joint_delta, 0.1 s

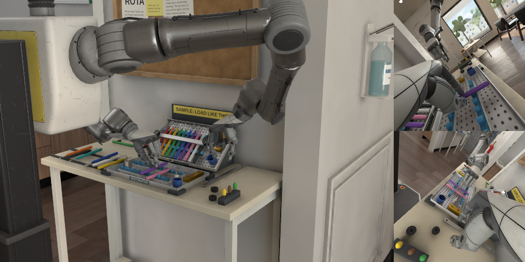R joints 80 79 -119 108 -33 31 82, 472 -270 116, 0 0 -100, -1 100 0, 22, tips 14 25 134, 17 78 135, 7 47 80, -11 44 71. L joints 52 50 -97 111 2 4 47, 437 -10 43, 1 -44 -90, -3 90 -44, 0, tips 17 -39 134, 18 -62 136, 7 -48 68, -11 -46 60. Torso joints 821. Camera -645 -1021 545, 77 59 -25, 60 -80 -1

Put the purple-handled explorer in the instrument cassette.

R500500500500500500500499t500500500i500499500m500500499r499500499 L501500499501503496504500t502489496i501509497m500501501r500500500
